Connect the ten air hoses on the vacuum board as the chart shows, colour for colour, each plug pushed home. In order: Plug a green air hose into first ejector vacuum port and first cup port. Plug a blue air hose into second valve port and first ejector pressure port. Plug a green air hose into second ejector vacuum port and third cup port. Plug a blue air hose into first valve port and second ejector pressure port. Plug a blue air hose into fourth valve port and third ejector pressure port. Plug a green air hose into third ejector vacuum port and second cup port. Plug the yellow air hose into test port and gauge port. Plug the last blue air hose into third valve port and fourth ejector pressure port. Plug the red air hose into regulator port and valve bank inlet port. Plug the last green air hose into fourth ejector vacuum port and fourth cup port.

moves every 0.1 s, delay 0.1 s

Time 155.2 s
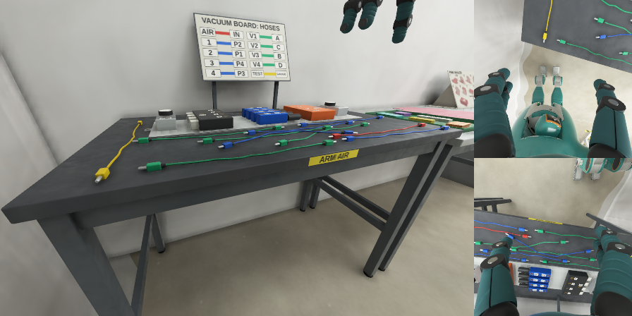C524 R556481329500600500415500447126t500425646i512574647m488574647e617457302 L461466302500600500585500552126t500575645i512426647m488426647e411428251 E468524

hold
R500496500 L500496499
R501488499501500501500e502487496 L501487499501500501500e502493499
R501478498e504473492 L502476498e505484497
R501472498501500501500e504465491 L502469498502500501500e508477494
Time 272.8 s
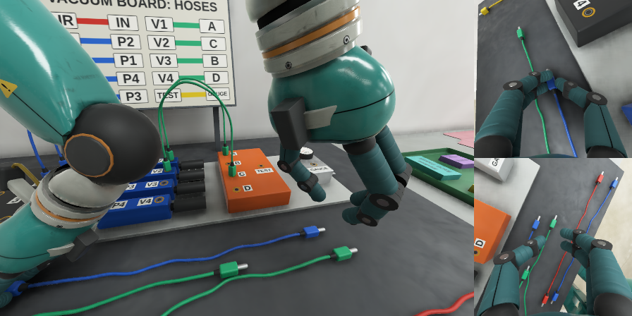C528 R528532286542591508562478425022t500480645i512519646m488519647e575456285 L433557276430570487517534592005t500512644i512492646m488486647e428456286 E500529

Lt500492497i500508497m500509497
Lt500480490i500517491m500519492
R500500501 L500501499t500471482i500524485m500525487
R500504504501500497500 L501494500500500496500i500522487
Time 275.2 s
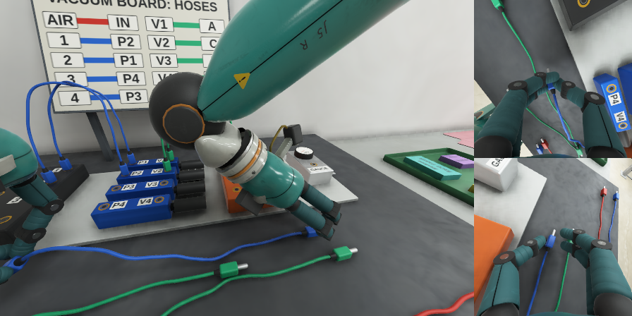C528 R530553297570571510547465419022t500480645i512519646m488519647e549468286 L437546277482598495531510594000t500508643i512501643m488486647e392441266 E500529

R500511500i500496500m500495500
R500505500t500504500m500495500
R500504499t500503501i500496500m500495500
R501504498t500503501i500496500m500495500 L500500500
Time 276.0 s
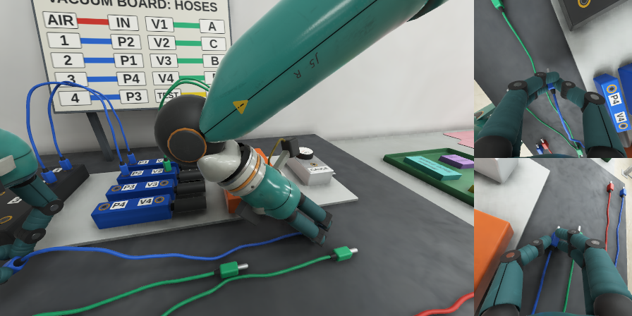C528 R530556298570571511547465419006t500489644i512510647m488514647e549470286 L437547277482598495531511594000t500508643i512501643m488486647e392441266 E500529

Ri500494500
Rt500497501i500498500
Rt500509496i500492496m500490496
Rt500521489i500483490m500480491
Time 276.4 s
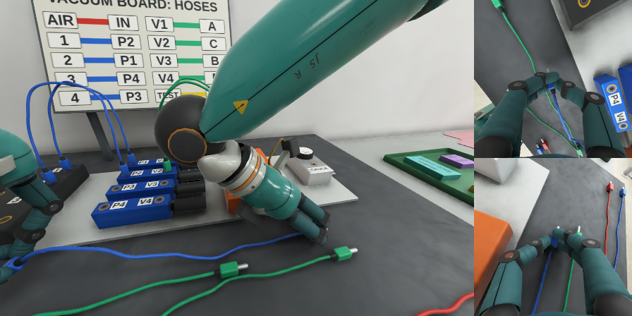C528 R530556298570570511547465419005t500488644i512507647m488514647e549470286 L437547277482598495531511594000t500508643i512501643m488486647e392441266 E500529

R500501499t500529482i500476485m500475487
R499493499499500504500t500527483i500478488
R499484500499500507500t500522487i500487493
R497480500498501512500t500516491i500493496m500478490
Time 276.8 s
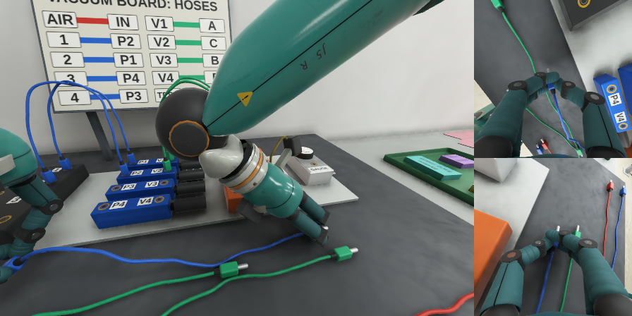C528 R529553297567574510549467420000t500493642i512497641m488514646e552467287 L437546277482598495531510594000t500508643i512501643m488486647e392440266 E500529

R495482499497502516500t500511495i500497499m500483493 L500500501500500499500t500491497m500516493
R494484501497504518500t500507497i500499500m500486494 L500498504500499497500
R493487503497506517500i500499500 L500497508500498496500
R493490503497508516500t500509496i500498499m500485494 L501496511500497495500
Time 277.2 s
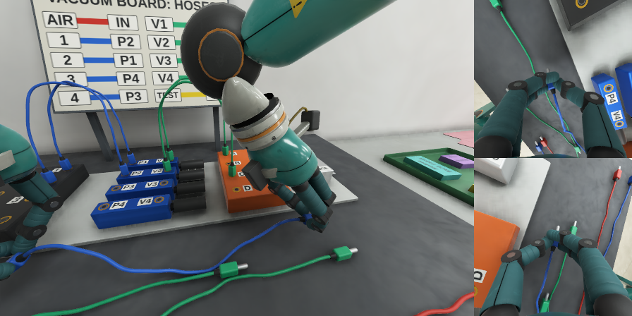C528 R526547297547588504552476418000t500492643i512499643m488514646e565461286 L437545279486599495530509595000t500508644i512501643m488486647e390440264 E500529

R492491504498510516500 L501495512501496494500
R492492505499511516500 L501494512501496493500
R491493505499511515500 L501494512501496493500
R490493506500511515500 L502495510501497493500
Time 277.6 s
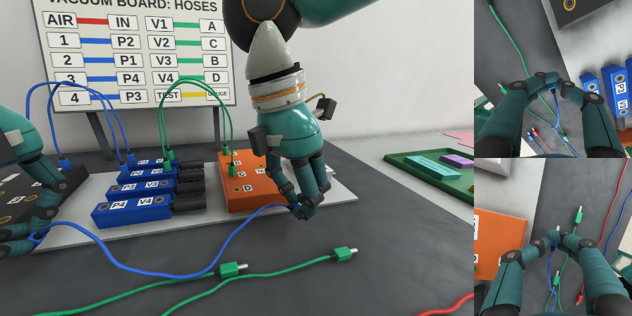C528 R522543299525597497544486411000t500492643i512499643m488514646e576460285 L438543284496600495525506597000t500508644i512501643m488486647e386440260 E500529

R489493507501511515500 L502494509501497493500
R488493507501511515500 L502494507501496493500e493498491
R486493507502510515500 L502494506501496493500
R486494508502510515500 L502494506502496493500
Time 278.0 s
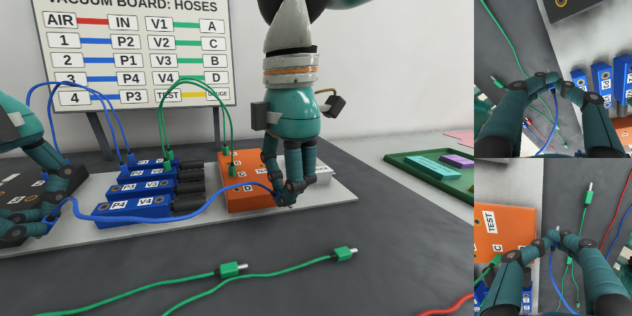C528 R516541302502600497531496405000t500492643i512499643m488514646e584461283 L439541287506600497520502598000t500508644i512501643m488486647e383440257 E500529

R487495507502510514500 L502495505502496493500
R492496505502507509500 L502497503
hold
hold
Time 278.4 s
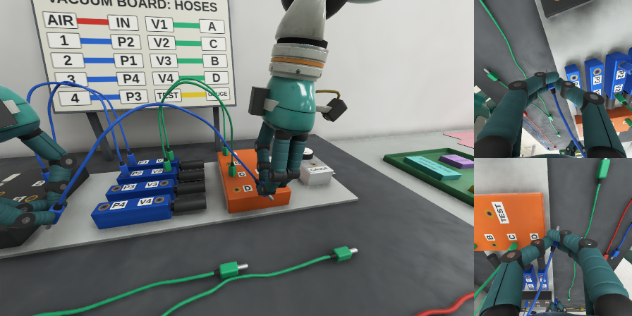C528 R512539304488599500522502402000t500492643i512499643m488514646e588462281 L440539289512599499517499599000t500508644i512501643m488486647e381441254 E500529

hold
hold
hold
hold
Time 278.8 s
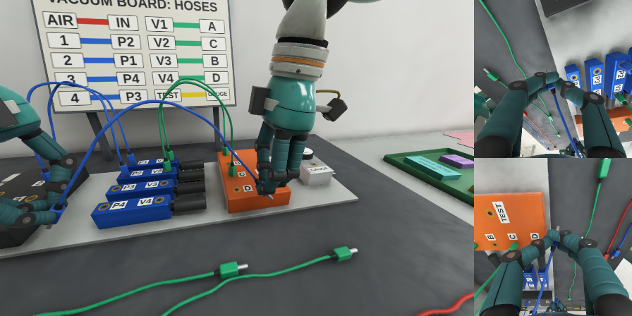C528 R512539304488599500522502402000t500492643i512499643m488514646e588462281 L440539289512599499517499599000t500508644i512501643m488486647e381441254 E500529

B499500502
B496498511
B490496527
B484493543
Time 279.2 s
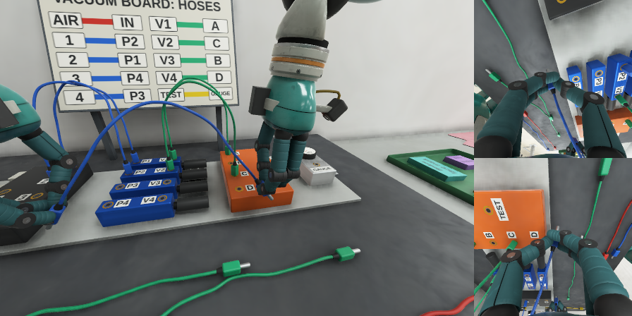C528 R512539304488599500522502402000t500492643i512499643m488514646e588462280 L440539289512599499517499599000t500508644i512501643m488486647e381440254 E500529

L500499498 B480490556
B477488564
B475488569
B475488568
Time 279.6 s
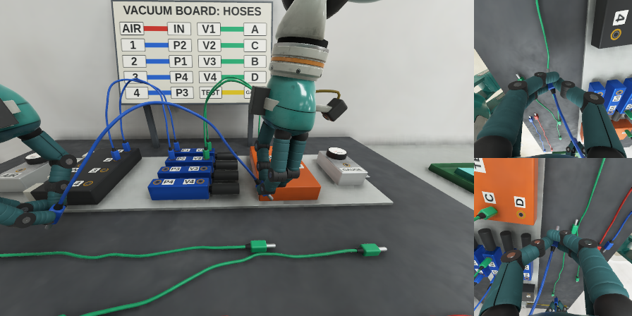C528 R512539304488599500522502402000t500492643i512499643m488514646e590462280 L440539289512599499517499599000t500508644i512501643m488486647e382441259 E500529

B477489563
B481491554
B486493541
B491496525
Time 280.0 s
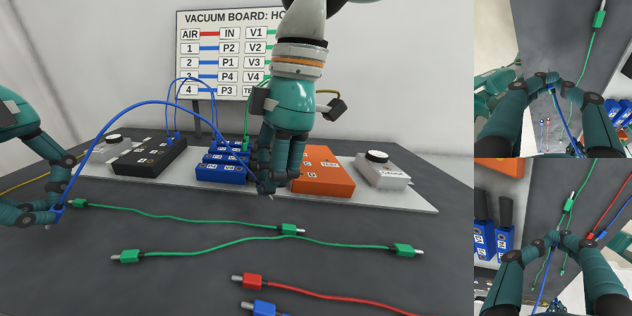C528 R512539304488599500522502402000t500492643i512499643m488514646e588463282 L440539289512599499517499599000t500508644i512501643m488486647e381441255 E500529

hold
hold
hold
hold
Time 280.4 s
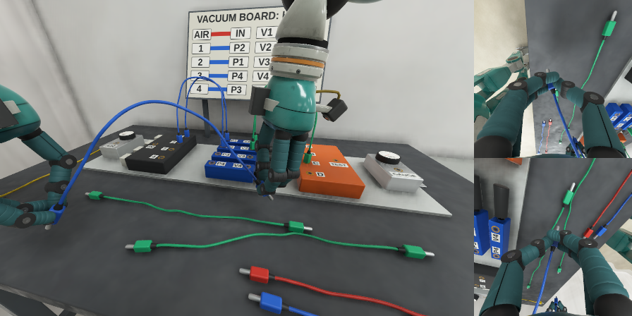C528 R512539304488599500522502402000t500492643i512499643m488514646e588462281 L440539289512599499517499599000t500508644i512501643m488486647e381441254 E500529

hold
hold
hold
R494497514502504505500 L501497518502498494500
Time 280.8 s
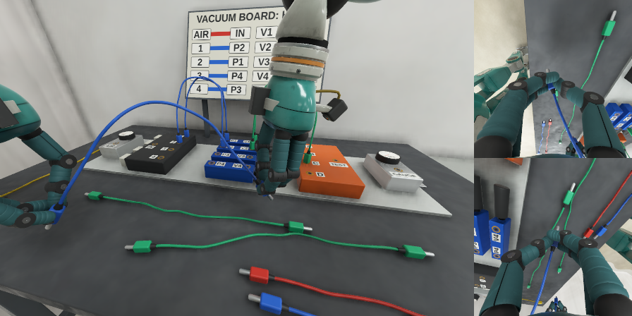C528 R512539304488599500522502402000t500492643i512499643m488514646e588462281 L440539289512599499517499599000t500508644i512501643m488486647e381441254 E500529

R488493528503509511500 L502493536503496489500
R486491534504511513500 L501491543504496487500
R486491533505511513500 L502491543504496487500
R486491532505511513500 L502491542505495487500
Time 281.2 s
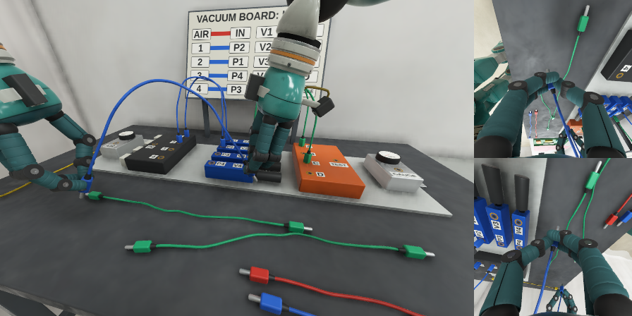C528 R506536317472596508507511401000t500492643i512499643m488514646e589465281 L442536306529595505510492599000t500508644i512501643m488486647e379444254 E500529

R487491531505511513500 L502492540506495487500
R489491530506511513500 L501492539506496487500t500489494i500506498m500518492
R490491529506511513500t500509497i500497499m500484494 L501492537506496487500
R491492528506511513500t500510496i500496498m500483493 L502492535507496488500t500490495i500504498m500517493
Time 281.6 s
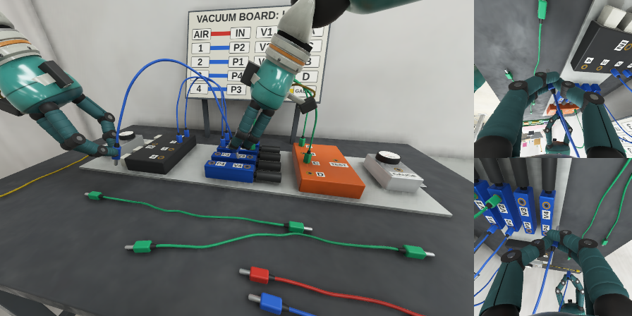C528 R501532330457588521488518402000t500492643i512499643m488513647e590469280 L443532323546587515501483599000t500508644i512502643m488487647e379451256 E500529

R490493527506511513500t500509496i500497498m500484493 L502494534507496488500t500490496
R488498528507510512500t500512495i500495498m500483493 L505498534507496488500
R485504527508509511500t500510496i500497499m500484493 L509505532507496488500t500488495i500505498m500518493
R484513523507506510500t500512494i500496498m500482492 L514513524506497490500t500489495i500503498m500516493
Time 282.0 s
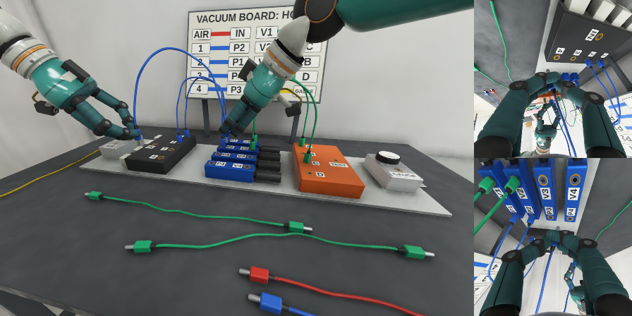C528 R495530343446576537470524407000t500492644i512498643m488513647e589474281 L446531338560576526492474596000t500509644i512502643m488487647e380459260 E500529

R485517517505503507500t500515492i500493496m500480490e488517503 L516519515505499493500t500486493i500506497m500519491
R491513508503501503500t500518490i500491495m500477489 L511513507503499496500t500483491i500508495m500522490
R497504502502500501500t500517491m500478489 Lt500489495i500504498m500517493
Rt500511495i500497498m500482492 Lt500490496
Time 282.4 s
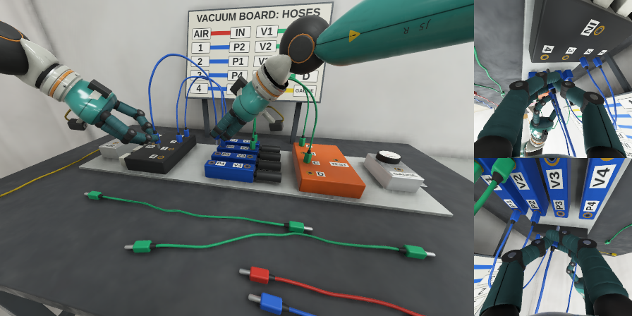C528 R491535347442570542467526409000t500492644i512497642m488513647e586479281 L451536342564570530488471595000t500508644i512503643m488487647e382466262 E500529

Rt500509496i500498499m500484493 L501500499i500503499
R500501500 Lt500489495
hold
hold
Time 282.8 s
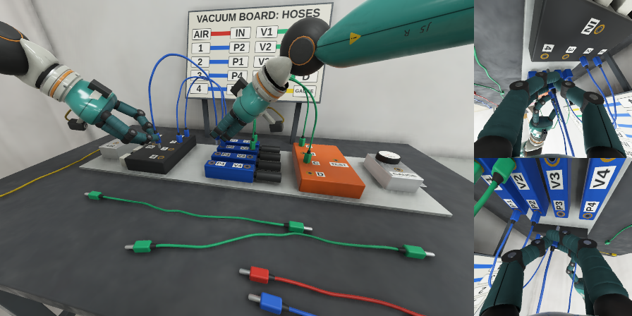C528 R491535347442570542467526410000t500492644i512498643m488513647e586479281 L451536342564570530488471595000t500509644i512502643m488487647e382466262 E500529

hold
hold
L499509500
L499517500e503508503
L500514500e503506503
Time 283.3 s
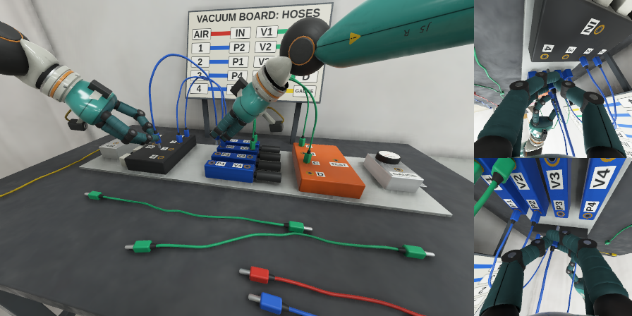C528 R491535347442570542467527410000t500492644i512498643m488513647e586479281 L451539342564571530488471595000t500509644i512502643m488487647e382467263 E500529

L500505500e501501501
hold
R500500500
L500499500
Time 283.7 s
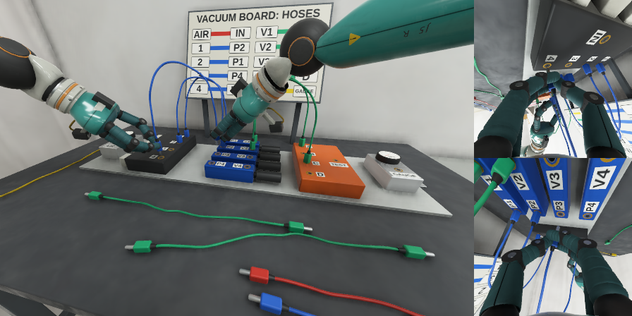C528 R491535347442570542467526410000t500492644i512498643m488513647e586479281 L451541342564570530488471595000t500509644i512502643m488487647e382468263 E500529

hold
hold
L500501500
L500503501
L500505501
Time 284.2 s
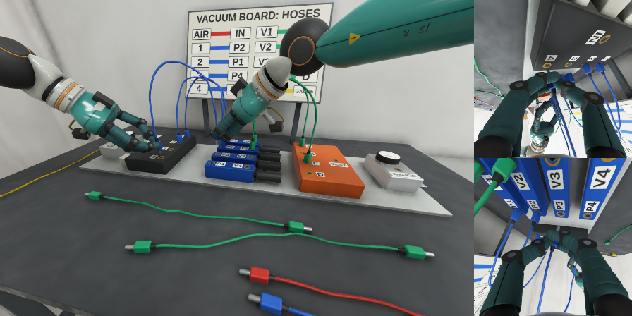C528 R491535347442570542467526410000t500492644i512498643m488513647e586479281 L451542342564570530488471595000t500509644i512502643m488487647e383468263 E500529

L499506500
L499506500
L500506500
hold
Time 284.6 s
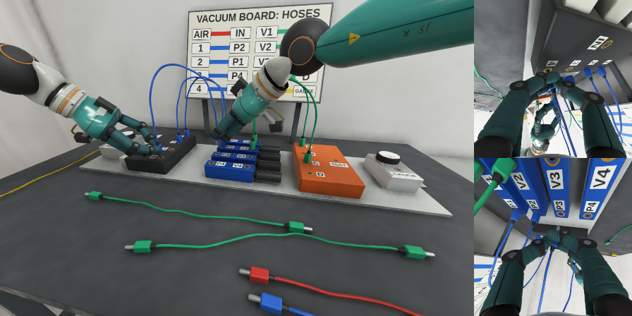C528 R491535347442570542467527410000t500492644i512498643m488513647e586479281 L450544342564570530488470595000t500509644i512502643m488487647e383470264 E500529

L500503500t500487493i500506497m500518492
Lt500483492i500508496m500521491
Lt500480489i500510494m500523489
Lt500476486i500513492m500527486
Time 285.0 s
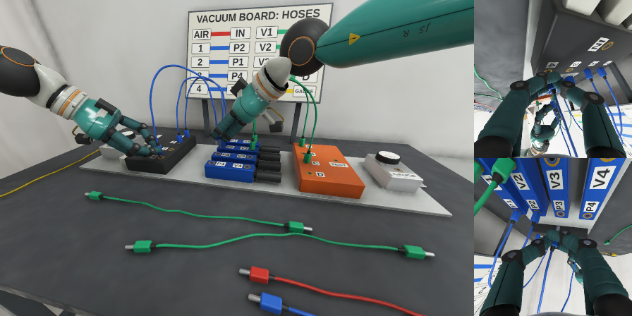C528 R491535347442570542467526410000t500492644i512498643m488513647e586479281 L450544342564570530488470595000t500508644i512503643m488487647e383470264 E500529

L500506500t500474484i500515491m500529485
L501511500t500473483i500515490m500530484
L501514500
L500516499
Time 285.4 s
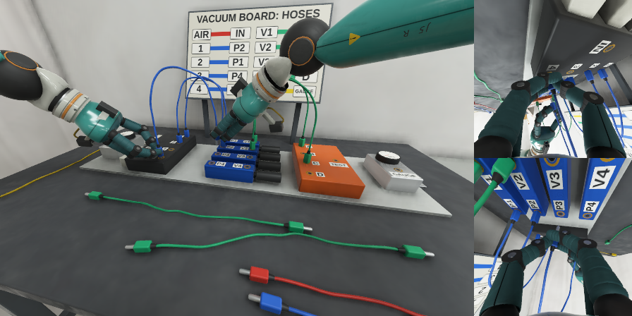C528 R491535347442570542467527410000t500492644i512498643m488513647e586479282 L450546342565570530488470595000t500507644i512505642m488487647e383472264 E500529

L500515499
L500512499t500473482m500528486
hold
hold
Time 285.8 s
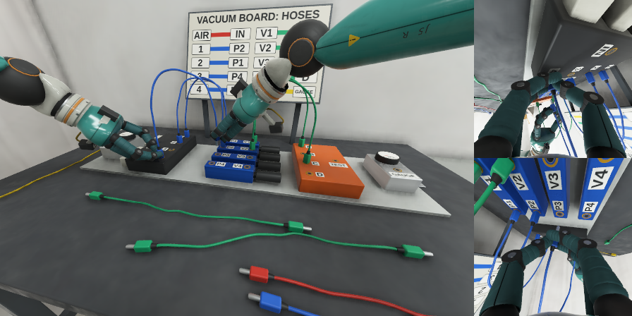C528 R491536347442570542467526410000t500492644i512498643m488513647e586479282 L450547342565569531487470595000t500507643i512505642m488487646e383473264 E500529

L500505499
L500500499
L500499499
L500498499
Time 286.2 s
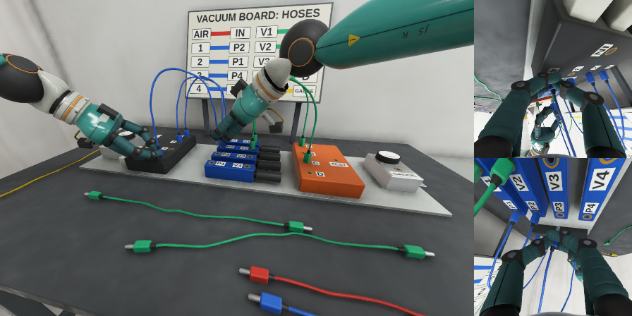C528 R491536347442570542467526409000t500492644i512498643m488513647e586479281 L450546342565570530488471595000t500507643i512505642m488487647e383472264 E500529

hold
hold
hold
hold
R501510500
